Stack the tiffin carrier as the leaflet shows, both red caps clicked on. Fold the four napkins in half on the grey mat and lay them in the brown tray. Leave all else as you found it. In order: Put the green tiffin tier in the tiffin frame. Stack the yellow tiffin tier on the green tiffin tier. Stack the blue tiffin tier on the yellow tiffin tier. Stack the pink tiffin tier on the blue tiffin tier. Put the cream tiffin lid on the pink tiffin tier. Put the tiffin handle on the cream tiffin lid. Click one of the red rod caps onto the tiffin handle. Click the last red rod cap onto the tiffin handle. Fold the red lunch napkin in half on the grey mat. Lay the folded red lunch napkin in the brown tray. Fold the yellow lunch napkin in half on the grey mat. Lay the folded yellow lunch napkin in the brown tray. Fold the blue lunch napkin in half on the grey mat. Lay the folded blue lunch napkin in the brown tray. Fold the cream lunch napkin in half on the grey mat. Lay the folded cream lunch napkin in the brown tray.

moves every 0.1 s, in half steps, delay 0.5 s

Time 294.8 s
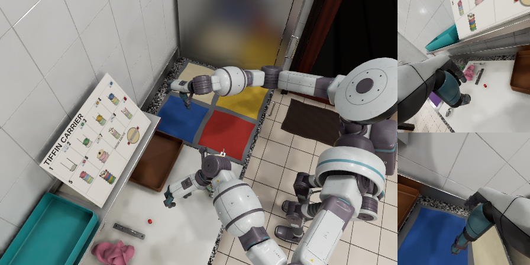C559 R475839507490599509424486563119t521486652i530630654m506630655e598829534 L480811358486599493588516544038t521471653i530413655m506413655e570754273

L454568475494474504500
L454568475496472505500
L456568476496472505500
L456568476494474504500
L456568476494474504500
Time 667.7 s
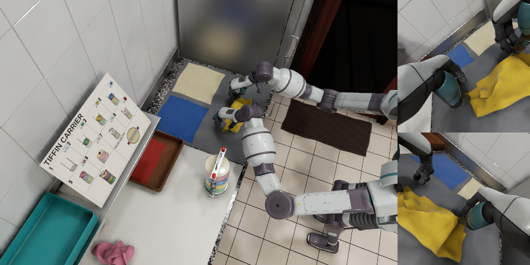C559 R556866530500600500403500525000t523558652i530574654m506555652e685861519 L538869485494600503588506452040t521473653i530412654m506412655e590834359

L499520502503500510500
L500514500502500507500
hold
hold
hold
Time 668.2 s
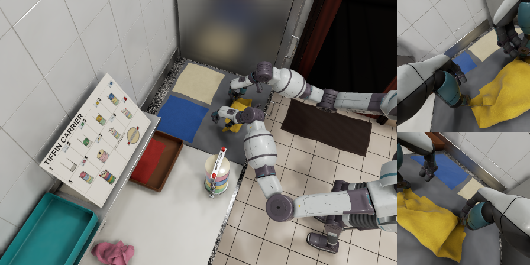C559 R556866530500600500403500525000t523558652i530574654m506555652e685861519 L534869487481598509585521452040t521472653i530412654m506412655e591836357

hold
hold
L499502502
L499504502
L499506502
hold
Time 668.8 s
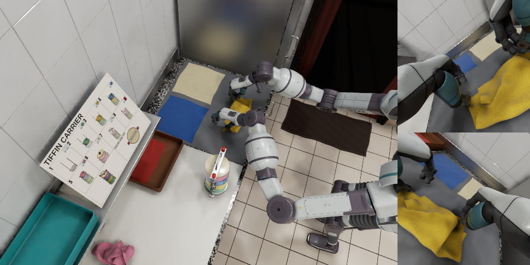C559 R556866530500600500403500525000t523558652i530574654m506555652e685861519 L534871487476597510584526453040t521472653i530412654m506412655e592838356

L498504499
L498504499
hold
L499504502
L499504502
L497504501
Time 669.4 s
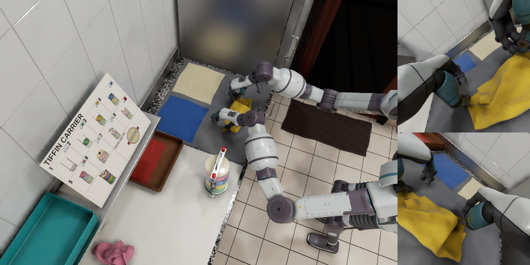C559 R556866530500600500403500525000t523558652i530574654m506555652e685861519 L534872487476597510584526453040t521472653i530412654m506412655e592839356

L490504503
L485504505
L485504505
L485504505t501500500
L485504505
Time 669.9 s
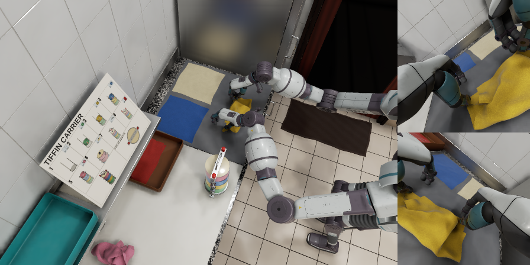C559 R556866530500600500403500525000t523558652i530574654m506555652e685861519 L533874487476597510584526453040t521472653i530412654m506412655e593839356

L485502505
L488502504
L487502506t500498501
L487502506
L485502505
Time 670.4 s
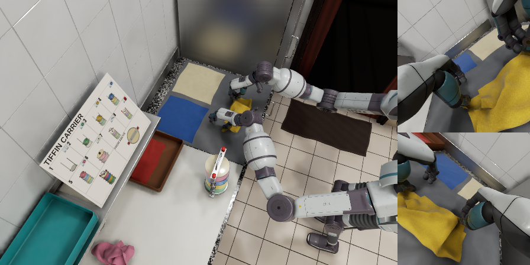C559 R557866530500600500403500525000t523558652i530574654m506555652e685861519 L530874488476597510584526453040t521473653i530412654m506412655e593838358

L486502503
L486502503
L485502505t500499499
L485500505
L485500505t500499499
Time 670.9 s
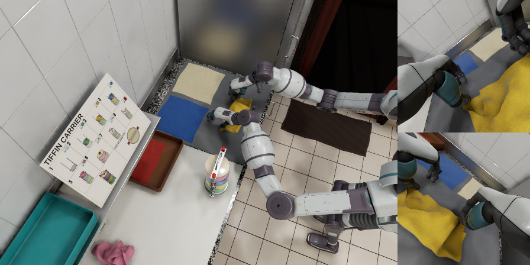C559 R557866530500600500403500525000t523558652i530574654m506555652e685861519 L527874490476597510584526453040t521473654i530412654m506412655e592838360

L488500504
Lt500501500
hold
hold
hold
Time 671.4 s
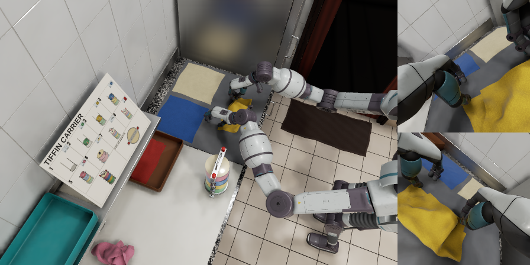C559 R556866530500600500403500525000t523558652i530574654m506555652e685861519 L524874491477597510584525453039t522472653i530412654m506412655e592837362

L503494499499500497500t500502500i500498500m500498500
L507488498499500496500
L512480496498498493500
L520480492496498492500
L525484490495498490500
L532494488494498487500
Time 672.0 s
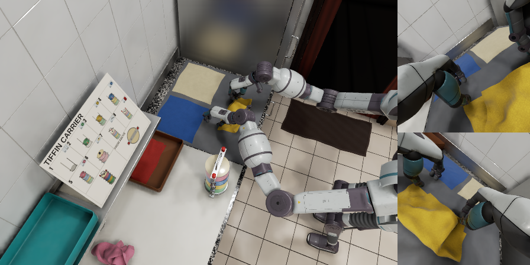C559 R556866530500600500403500525000t523558652i530574654m506555652e685861519 L523874491476597510584526453039t522472653i530412654m506412655e592837362

L534500487493496485500
L539500486493496483500
L537500486493496483500
L533504486493498485500e496494501
L524512492494498487500e497496501
